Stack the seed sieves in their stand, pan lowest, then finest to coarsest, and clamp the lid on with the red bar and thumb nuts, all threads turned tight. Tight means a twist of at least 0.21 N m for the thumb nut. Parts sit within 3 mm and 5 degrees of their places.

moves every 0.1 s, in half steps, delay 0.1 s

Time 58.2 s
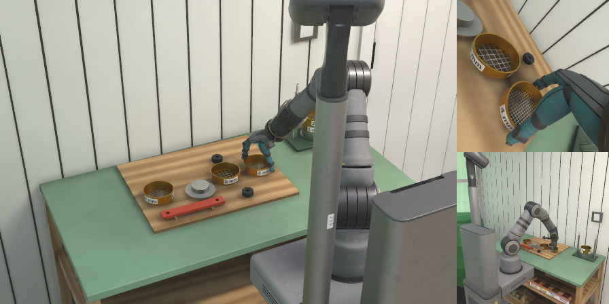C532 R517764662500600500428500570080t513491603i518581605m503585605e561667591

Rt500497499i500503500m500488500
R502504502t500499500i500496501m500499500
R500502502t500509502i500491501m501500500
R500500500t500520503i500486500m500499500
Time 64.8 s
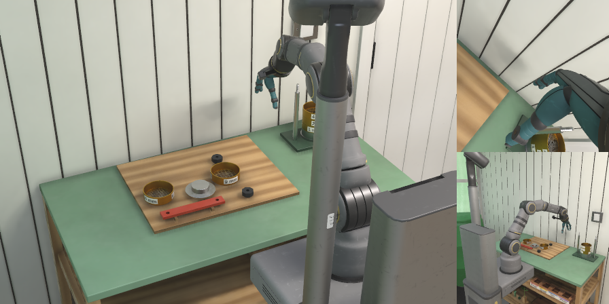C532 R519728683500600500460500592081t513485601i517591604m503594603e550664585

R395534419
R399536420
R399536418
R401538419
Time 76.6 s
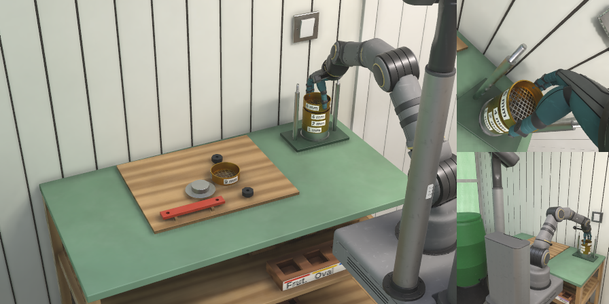C532 R562741709501600501460499592075t513494604i518582605m504582605e592671613

R502508502
hold
hold
Rt500511502i500491501m500497500
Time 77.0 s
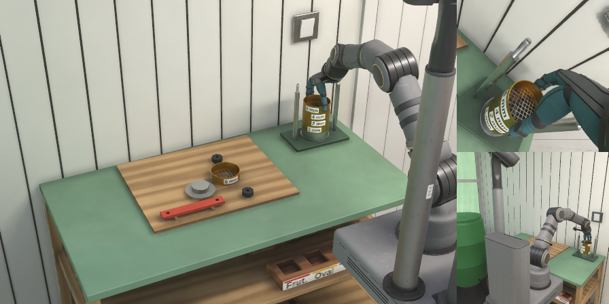C532 R562742709501600501460499592078t513492604i518584605m504583606e592671614

Rt501500500i500500501m500500501
R500498500t500499500i500501500m500501500
R500494500t500499500i500501500m500502500
R498484500t500499500i500501500m500502500
R496468499500500502500t500499500i500502500m500503500
R485448495498500502500t500493497i500508497m500508498
R470434487i500509496m500509497
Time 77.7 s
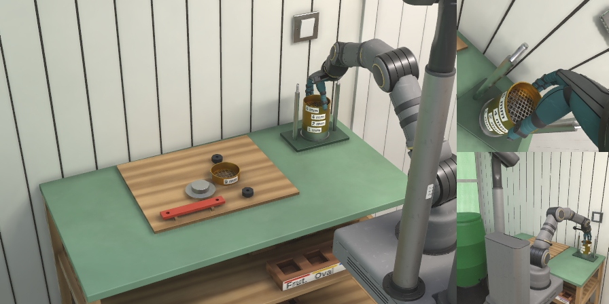C532 R561737709500600501460499592081t513489603i518587604m503587605e592670612

R444428473498496500500i500507497m500507497
R421432458500490500500
R406452444500484500500t501499500
R398478434500480500500m500501500
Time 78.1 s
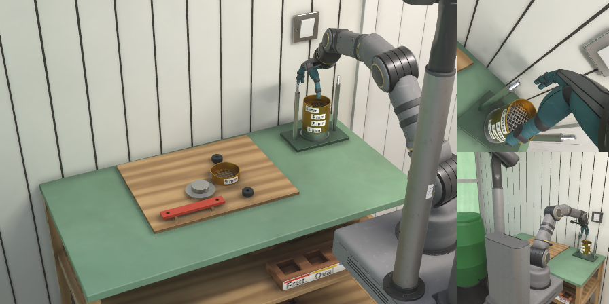C532 R551727704500600500457500590081t513484601i518594601m503594603e590668607

R399506428498478500500t501500500e474494468
R404526425498478500500t499501499
R412540425500478500500
R420548425500478500500t499500500
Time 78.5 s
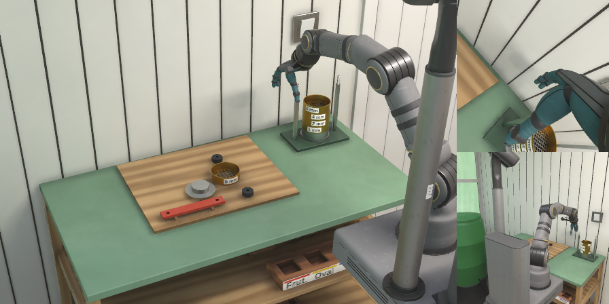C532 R534728691500600500446500584081t514485601i518594601m503595603e586667602

R421552421500482502500
R418554416500486502500
R417556414
R415558413500496500500
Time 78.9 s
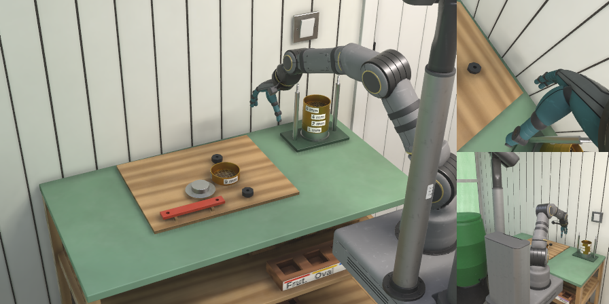C532 R518738675500600500437500578081t513485601i518594601m503595603e582667597

R415560413
R416558416
R421556421
R430550429
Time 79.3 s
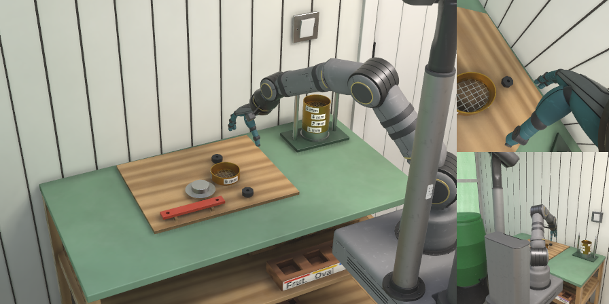C532 R503749660500600500437500577081t513485601i518594601m503595603e573671591

R447542445
R462532459
R480520477
hold
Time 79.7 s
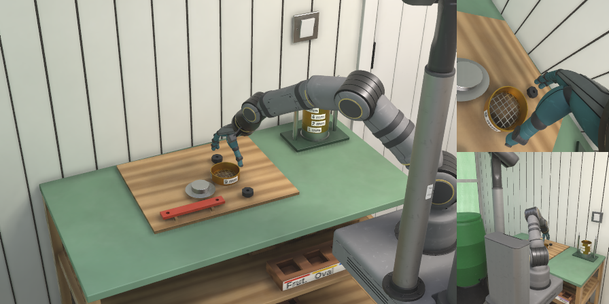C532 R495755652500600500437500577081t513485601i518594601m503595603e567675587

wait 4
R502498502
hold
hold
hold
R503504503498498500500
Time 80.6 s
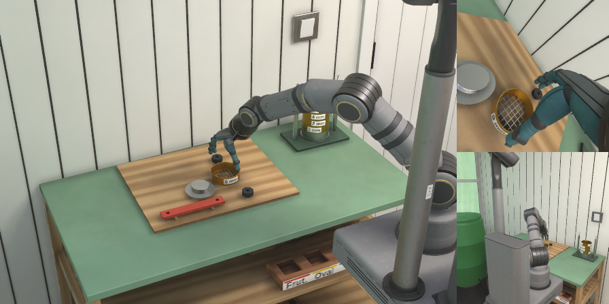C532 R494756652500600500437500577081t513485601i518594601m503595603e567675587

R503512503
R503528503
R502538500
R502540500
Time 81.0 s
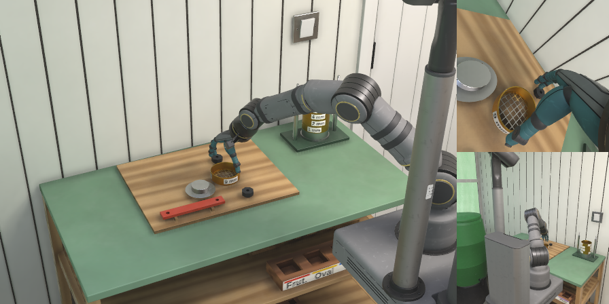C532 R495761652500600500436501577081t513485601i518594601m503595603e566677588

R502534500
R502522500
hold
hold
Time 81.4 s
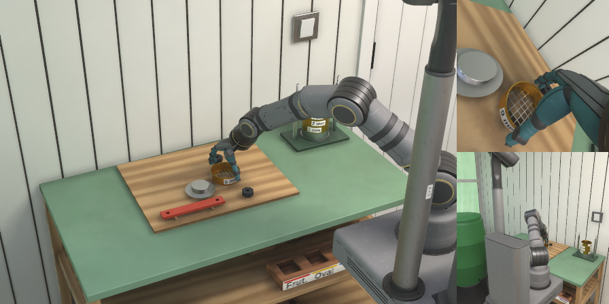C532 R495764652500600500436501577081t513485601i518594601m503595603e565678589

hold
R502500502t500503502i500498502m500497502
Rt500509504i500493504m500492503
R502502502t500514503i500487503m500488502
Rt500513502i500487502m500488501
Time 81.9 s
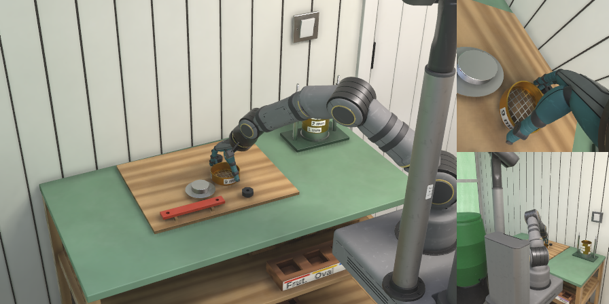C532 R495765652500600500436501577078t513494604i518585605m503585605e565679589

R502502500t500496499i500493501m500488500
Ri500498501m500500501
Rt500504501i500495501m500501500
R502498500t500517503i500492501m500499500
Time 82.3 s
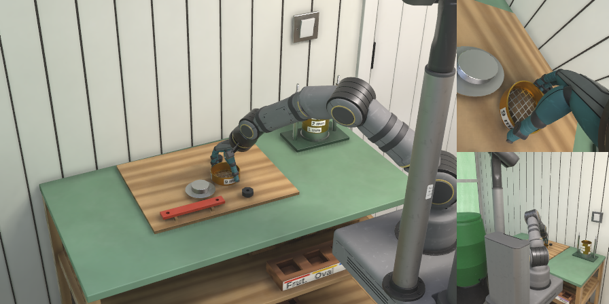C532 R495765652500600500436500577080t513489603i518582605m503582606e564679589

R502496502t500521503i500489501m500494500
R502492502
R507480504t501521503i499483500m500489499
R513466505t501520503
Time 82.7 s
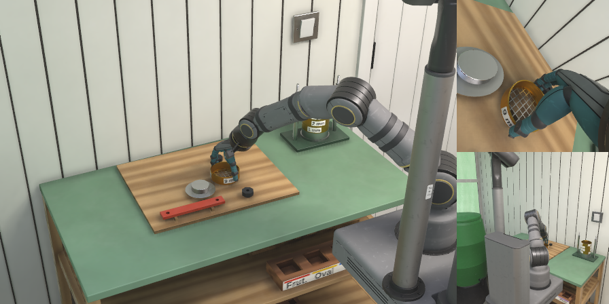C532 R495763652500600500436501577075t513493604i518581605m503581605e565678589

R530448511
R547434519i500485501m500492500
R570428528500504500500
R589428534500506500500
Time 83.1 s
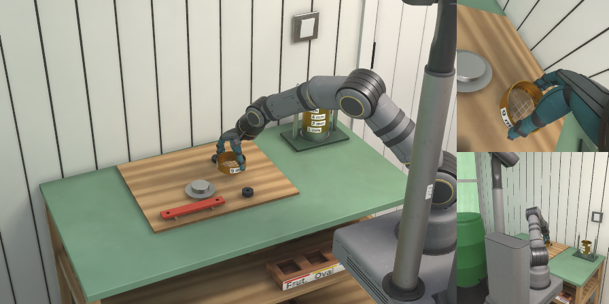C532 R502754655500600500436500577076t513492604i518581605m503581605e572671589

R604436540500510500500
R614442542500514500500
R618448541500516500500
R618450541500516500500
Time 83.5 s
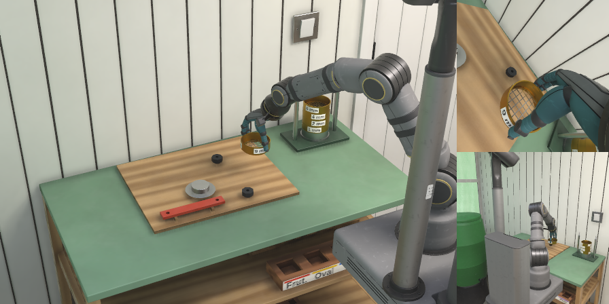C532 R523742662499600500443499582076t513493604i518581605m503581605e584663588

R618450541500516498500
R617450545498516498500
R616450548498516498500
R613452554500516500500
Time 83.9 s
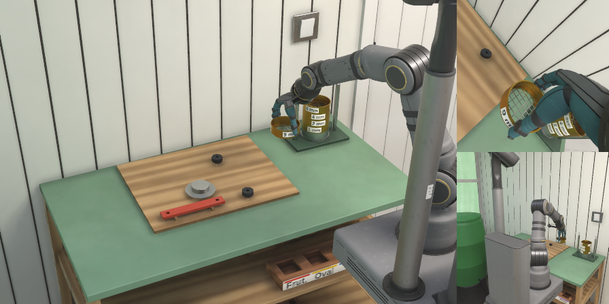C532 R543734670500600500451500587076t513493604i518581605m503581605e596658587

R609454561500516500500
R604460568500516500500
R590468582500512500500e494508525
R571480594500508500500
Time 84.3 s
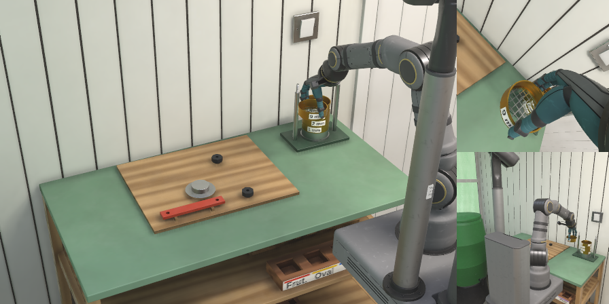C532 R561727683500600500459500591076t513493604i518581605m503581605e600657589

R546494605
R524508612
R505522606
R489528594
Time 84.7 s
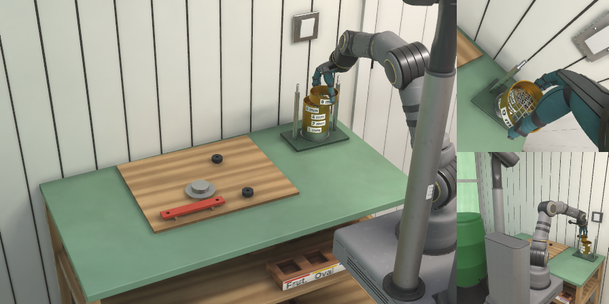C532 R565728699500600500460500592076t513493604i518581605m503581605e593663602

R484528570
R485524550
R490516526
hold
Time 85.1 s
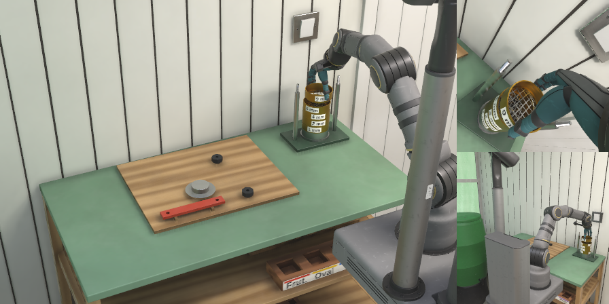C532 R562733709500600500460500592076t513493604i518581605m503581605e590671611

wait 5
R500498500
hold
hold
R500502500498500500500
